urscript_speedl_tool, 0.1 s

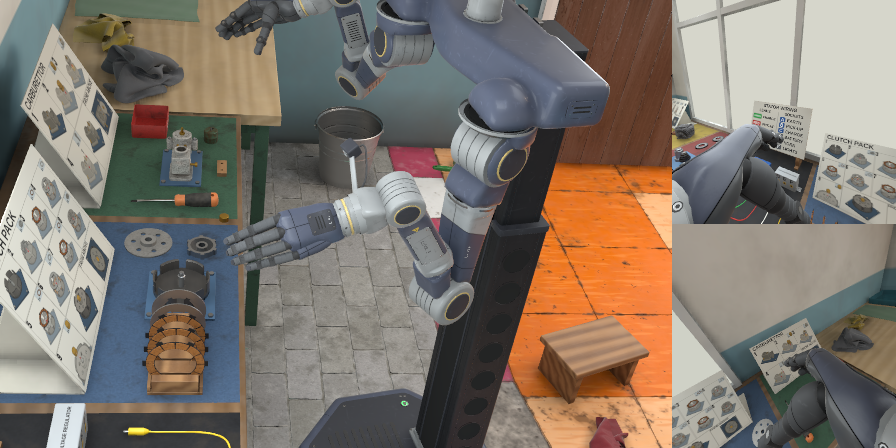R -120 787 1710, -54 64 -54, -71 0 71, 96, tips 15 -12 123, 21 106 124, 4 106 125, -13 107 122, -28 104 102. L -40 855 1122, -71 66 26, 59 35 73, 96, tips 15 12 123, 21 -106 124, 4 -106 125, -13 -107 122, -28 -104 102. Base. Camera 1233, 6 59 81, 99 -10 0

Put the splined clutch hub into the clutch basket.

speedl(in_tool([0.012, -0.008, 0.013, 0.00, -0.03, 0.00]), a=5) # right
rq_move(0) # right
set_thumb([0.000, 0.000, 0.000]) # right
set_index([0.000, 0.000, 0.000]) # right
set_middle([0.000, 0.000, 0.000]) # right
set_ring([0.000, 0.000, 0.000]) # right
set_little([0.000, 0.000, 0.000]) # right
speedl(in_tool([-0.013, -0.013, 0.004, -0.02, -0.01, -0.02]), a=5) # left
rq_move(0) # left
set_thumb([0.000, 0.000, 0.000]) # left
set_index([0.000, 0.000, 0.000]) # left
set_middle([0.000, 0.000, 0.000]) # left
set_ring([0.000, 0.000, 0.000]) # left
set_little([0.000, 0.000, 0.000]) # left
set_base([-0.095, -0.057, 0.03])
